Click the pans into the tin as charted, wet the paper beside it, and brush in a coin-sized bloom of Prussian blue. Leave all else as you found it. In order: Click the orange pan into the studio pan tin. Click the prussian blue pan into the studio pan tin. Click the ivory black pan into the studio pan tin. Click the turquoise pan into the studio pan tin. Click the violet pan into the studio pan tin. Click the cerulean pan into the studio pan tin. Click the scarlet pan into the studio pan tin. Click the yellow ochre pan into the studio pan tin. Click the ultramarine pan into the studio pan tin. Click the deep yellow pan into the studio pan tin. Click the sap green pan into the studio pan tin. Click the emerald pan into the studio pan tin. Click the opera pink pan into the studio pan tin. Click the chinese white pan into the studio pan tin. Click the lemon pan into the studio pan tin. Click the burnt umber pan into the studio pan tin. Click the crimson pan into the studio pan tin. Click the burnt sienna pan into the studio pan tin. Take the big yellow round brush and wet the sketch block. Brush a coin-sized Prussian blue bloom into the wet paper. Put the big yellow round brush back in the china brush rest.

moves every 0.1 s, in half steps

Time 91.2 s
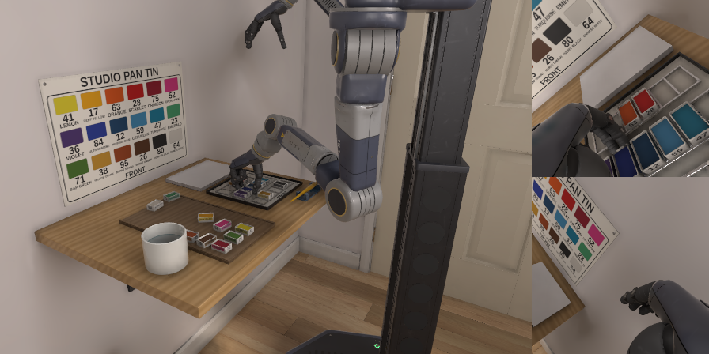C522 R500522593500600500402500518096t515488623i521606624m504606625r487607622l472604602e581520610 L486619522498600502585503448034t514479624i523430625m506430624r489458556l478458551e546589440

hold
hold
L501510496t502485497i500507499m500507498
L501502496t501500500i501500500m501500500r500501500
L503498497t500502500i500499500m500499500
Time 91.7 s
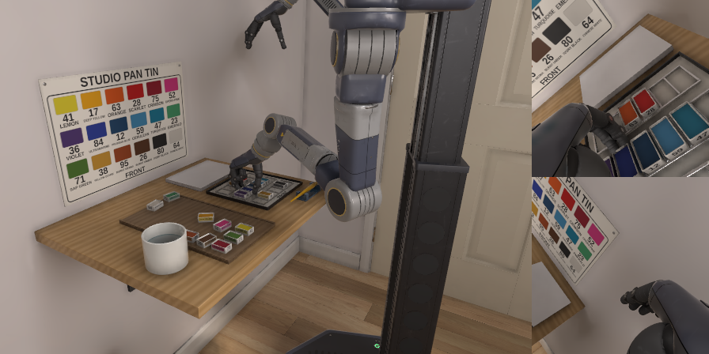C522 R499523593500600500402500518096t515488623i521606624m504606625r487607622l472604602e581520610 L486619522498600501585502448036t514480624i524429625m506429625r490457556l478458551e546589440

L503496497t500503500i499497500m500498500
L503494497t500503500i499496500m500497500
L503490497m500497500
L503480497t500502500r500500501
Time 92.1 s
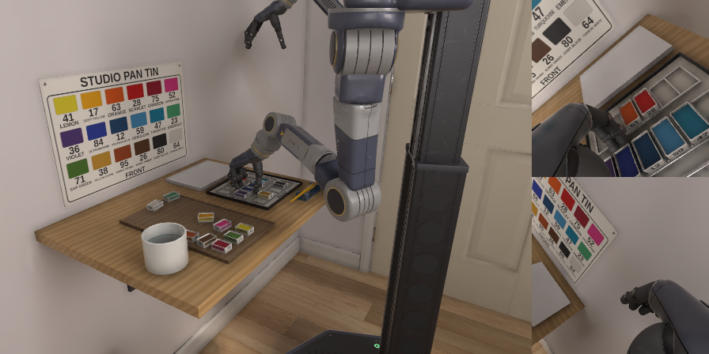C522 R499523593500600500402500518096t515488623i521606624m504606625r487607622l472604602e581520610 L486618521499600501585502448043t514483624i523425625m506426625r490458556l478458551e546589441

L501470496t500501500i501499500r500500503l500500503
L497464492500496500500t501500500m500499500r500501503l501502505
L490464481500492500500t501499500r500501507l501502506
L482472463500486500500r500500504l500501503
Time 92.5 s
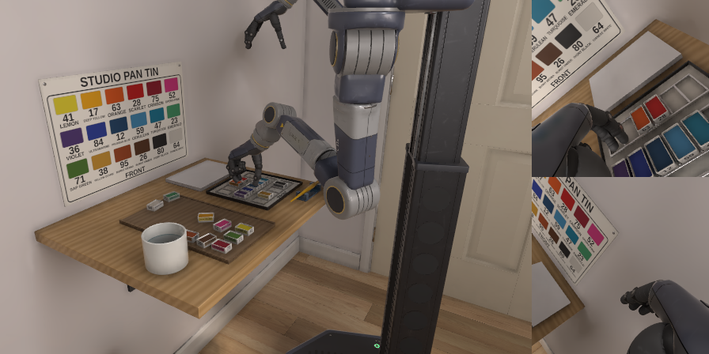C522 R499523593500600500402500518096t515488623i521606624m504606625r487607622l472604602e581520610 L485611520498600501587502450044t515484624i524424625m506424625r490459560l478460556e546588442

L473482446500478500500r500500503l500500502
L463490430500472500500r500500502l500500502
L458494420500468500500
L455498418500466500500r500500502
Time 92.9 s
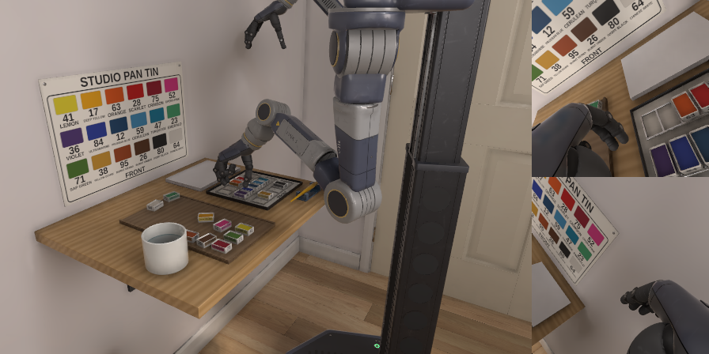C522 R499523593500600500402500518096t515488623i521606624m504606625r487607622l472604602e581520610 L477608506498600501595502468044t515483624i524424625m506424625r490459564l478460559e546589438

L455500418500464500500r500500502l501501501
L455500418500464500500
L457502419499466501500r500501501
L462504429499472501500
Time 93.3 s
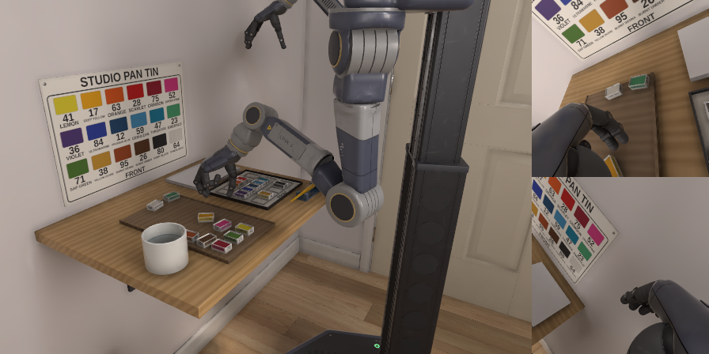C522 R499523593500600500402500518096t515488623i521606624m504606625r487607622l472604602e582520610 L467608488498600500600502495044t515483624i524424625m506424625r490459566l479461560e546589435

L468506440500476500500
L479510457500482500500
L487514472499488501500
L495510488
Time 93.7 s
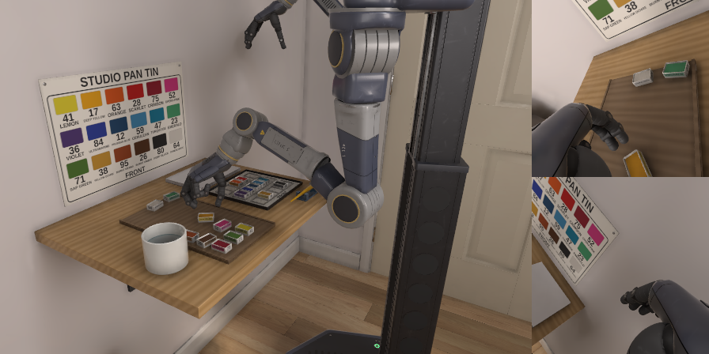C522 R499523593500600500402500518096t515488623i521606624m504606625r487607622l472604602e582520610 L462611478498600500600502509044t515483624i524424625m506424625r490460566l479461560e547589435

hold
hold
hold
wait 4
L504514498
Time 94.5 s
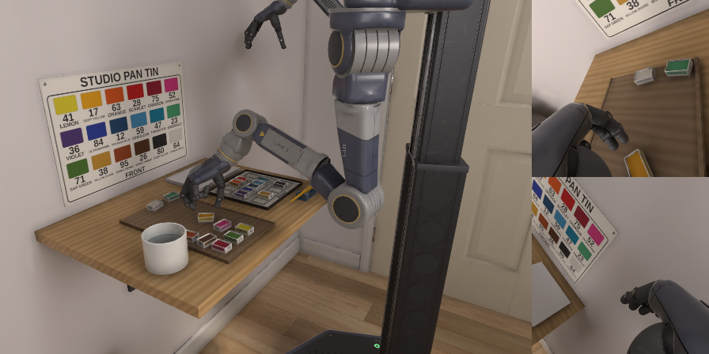C522 R499523593500600500402500518096t515488623i521606624m504606625r487607622l472604602e582520610 L461611478498600500600502509044t515483624i524424625m506424625r490460566l479461560e547589435

L503528497
L501528499
L501522499
L501516499
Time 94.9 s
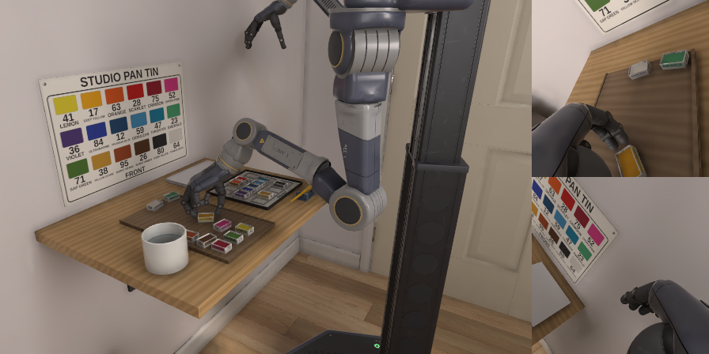C522 R499523593500600500402500518096t515488623i521606624m504606625r487607622l472604602e582520610 L461617478498600500600502509044t515483624i524424625m506424625r490460566l479461560e547589432

L501510499
hold
hold
hold
Lt500495500i500505500m500504500
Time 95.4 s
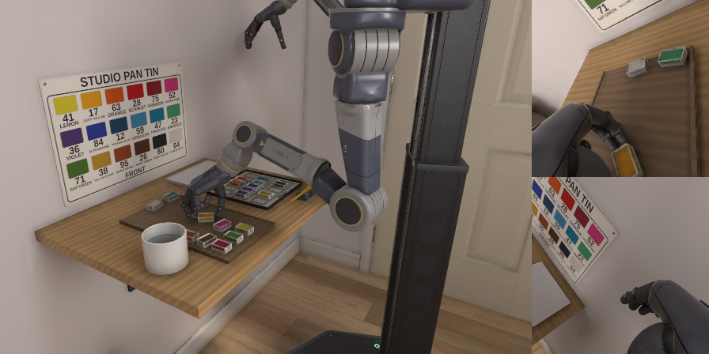C522 R499523593500600500402500518096t515488623i521606624m504606625r487607622l472604602e582520610 L461618478498600500600502509044t515483624i524424625m506424625r490460566l479461560e547589431

hold
Li500505500m500504500
Lt500501500i500501500m500501500
Lt501490498i499505499m500504499r500500499l500500499
Lt502479495i499510498m500508497r500500497l500500497
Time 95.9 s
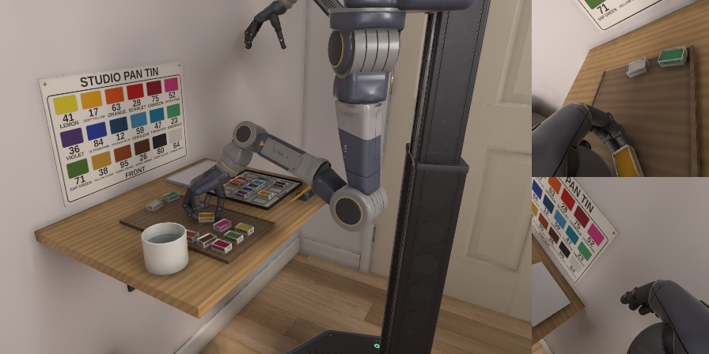C522 R499523593500600500402500518096t515488623i521606624m504606625r487607622l472604602e582520610 L461618478498600500600502509037t515480624i524428625m506428625r490460566l479461559e547589431

Lt503471492i498514497m500512496
Lm500512496r500500497l501500497
L503494497t502473492i498515496m499513496r500500497l501499498
L503484497l501499498
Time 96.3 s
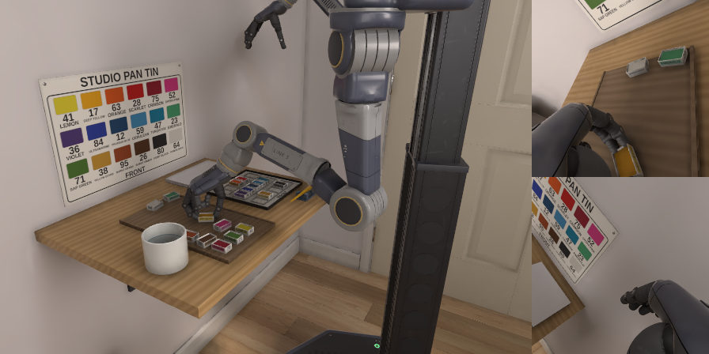C522 R499523593500600500402500518096t515488623i521606624m504606625r487607622l472604602e582520610 L462618478498600500600502509034t515478624i523428625m507428625r490460562l479461556e547589431

L503472503501502499500t502473492r500500497l500500498
L504462514501504499500i499515496l500500498
L508462531500510500500r500499497l500500498
L513474549499518501500
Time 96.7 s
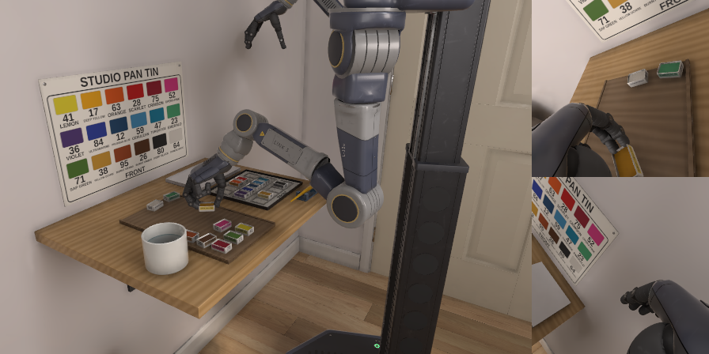C522 R499523593500600500402500518096t515488623i521606624m504606625r487607622l472604602e582520610 L462611482498600500600502505034t515478624i523429625m506429625r490460559l479460553e546589436

L518484567500526500500r500499498l500499498e498498536
L521490582500530500500
L523496592500534500500
L521498594500534500500r500499499l500499499
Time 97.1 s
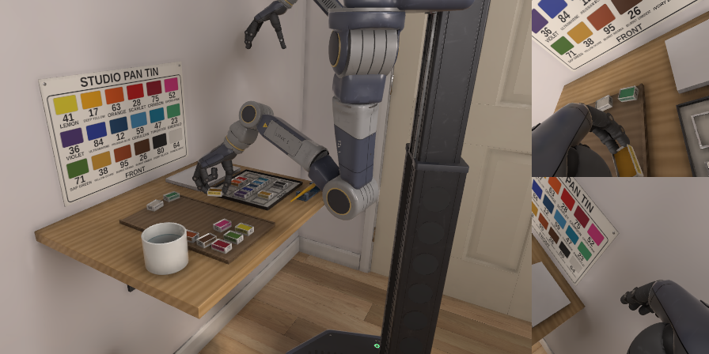C522 R499523593500600500402500518096t515488623i521606624m504606625r487607622l472604602e582520610 L466608499498600500599502483034t515478624i524429625m506429625r490459557l478459552e545588444

L524500593503534500500
L524500593503534500500
L521504585500530500500r499498499
L517506574500526500500
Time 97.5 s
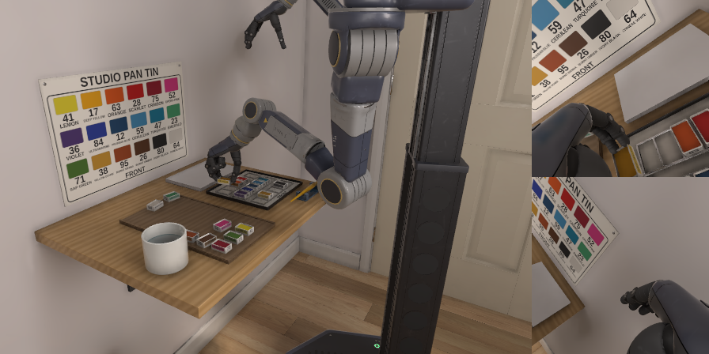C522 R499523593500600500402500518096t515488623i521606624m504606625r487607622l472604602e581520610 L471609520499600500591501459034t515478624i524429625m506429625r490458556l478458551e543586454

L515512556501522501500
L511520536501514501500
L507518517503508500500
L503508505
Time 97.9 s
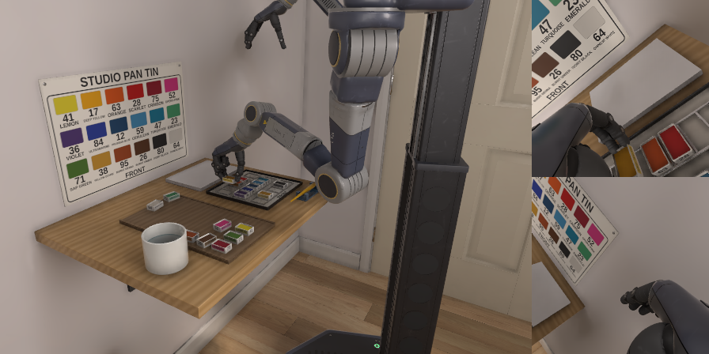C522 R499523593500600500402500518096t515488623i521606624m504606625r487607622l472604602e581520610 L473612529499600500586501449034t515478624i524429625m506429625r490457556l478458551e543585457

hold
hold
hold
L501510499
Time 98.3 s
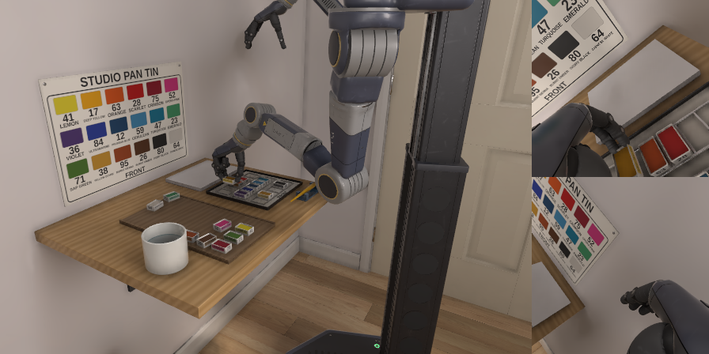C522 R499523593500600500402500518096t515488623i521606624m504606625r487607622l472604602e581520610 L473613530499600501586502449034t515478624i524429625m506429625r490457556l478458551e543586456

L503520500
L503520500
L501514499
L501512499
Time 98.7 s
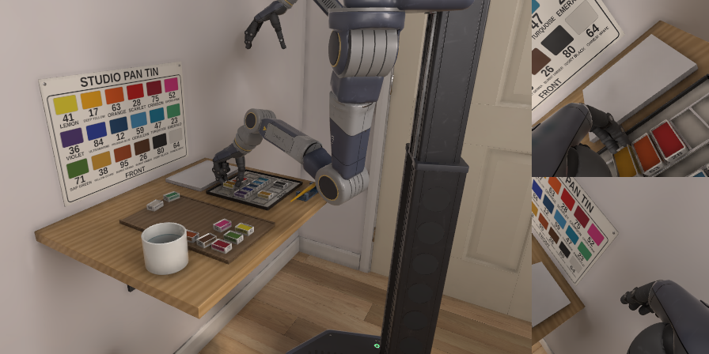C522 R499523593500600500402500518096t515488623i521606624m504606625r487607622l472604602e581520610 L473618530499600501586502449034t515478624i524429625m506429625r490457556l478458551e543586455

L503512497
L501512499
L501514499
L501520499
